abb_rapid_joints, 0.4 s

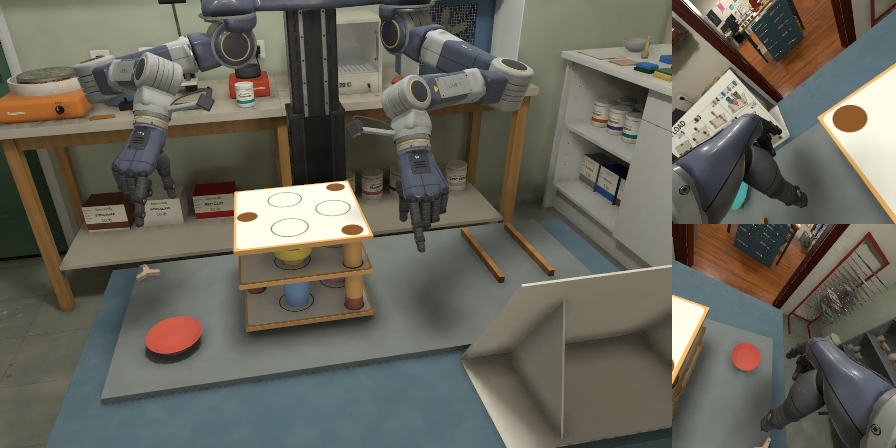R joints 79 80 -84 110 53 -77 54, 478 -373 234, 0 0 -100, 92 -40 0, 68, tips 15 -10 124, 15 102 124, 6 44 75, -10 41 66, -21 39 59. L joints 27 75 -84 86 42 -75 60, 588 77 185, 0 0 -100, -100 1 0, 67, tips 15 9 124, 15 -102 125, 6 -44 75, -10 -40 66, -22 -39 60. Torso joints 645. Base. Camera 1367 -183 649, -87 14 -48, 17 98 -3
T_ROB_R: MoveAbsJ [78.9,80.0,-83.6,109.7,52.9,-76.8,54.3], vmax, fine, tool0;
T_ROB_R: g_MoveTo 67.5;
T_ROB_R: Set_thumb [14.9,-9.5,123.7];
T_ROB_R: Set_index [15.0,102.0,124.4];
T_ROB_R: Set_middle [5.9,43.9,74.7];
T_ROB_R: Set_ring [-9.6,40.6,66.4];
T_ROB_R: Set_little [-21.4,39.4,59.4];
T_ROB_L: MoveAbsJ [26.7,74.6,-84.2,86.2,42.3,-74.8,60.4], vmax, fine, tool0;
T_ROB_L: g_MoveTo 67.4;
T_ROB_L: Set_thumb [15.1,9.4,123.6];
T_ROB_L: Set_index [15.1,-102.4,124.8];
T_ROB_L: Set_middle [6.1,-43.5,74.6];
T_ROB_L: Set_ring [-9.6,-40.2,65.9];
T_ROB_L: Set_little [-21.6,-38.6,59.6];
Set_torso [644.7];
Set_base [0.0,0.0,0.0];

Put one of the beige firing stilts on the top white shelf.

T_ROB_R: MoveAbsJ [81.8,78.9,-84.3,109.9,54.2,-73.6,48.7], vmax, fine, tool0;
T_ROB_R: g_MoveTo 34.3;
T_ROB_R: Set_thumb [15.9,12.7,111.2];
T_ROB_R: Set_index [16.1,76.3,108.0];
T_ROB_R: Set_middle [6.0,43.3,74.9];
T_ROB_R: Set_little [-20.9,39.4,58.8];
T_ROB_L: MoveAbsJ [27.2,73.7,-84.4,84.7,40.7,-75.3,62.3], vmax, fine, tool0;
T_ROB_L: g_MoveTo 36.1;
T_ROB_L: Set_thumb [16.3,-14.8,108.2];
T_ROB_L: Set_index [15.2,-82.9,113.9];
T_ROB_L: Set_middle [6.1,-43.5,74.5];
T_ROB_L: Set_ring [-9.6,-40.3,65.3];
T_ROB_L: Set_little [-21.5,-38.6,59.6];
Set_base [0.0,-0.1,0.0];
